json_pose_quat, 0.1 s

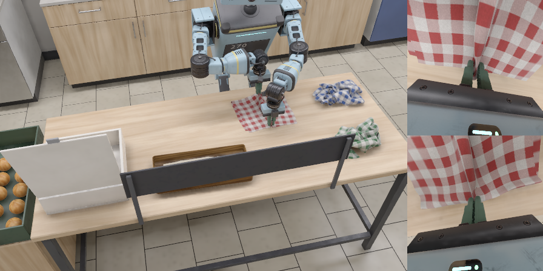R 416 -18 55, 7 1 -100, -1 -100 -1, 2. L 631 -14 20, 0 0 -100, 0 100 0, 10. Base. Camera 1966 -582 1386, -69 11 -71, 19 98 -3
{"right": {"position": [0.416, -0.018, 0.055], "rotation": [0.003, -0.999, 0.004, -0.036], "gripper": 0.002}, "left": {"position": [0.631, -0.014, 0.020], "rotation": [0.002, -0.002, -1.000, 0.001], "gripper": 0.010}, "base": [0.000, 0.000, 0.000]}

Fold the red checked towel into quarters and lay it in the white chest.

{"right": {"gripper": 0.000}, "left": {"position": [0.631, -0.012, 0.020], "gripper": 0.005}}
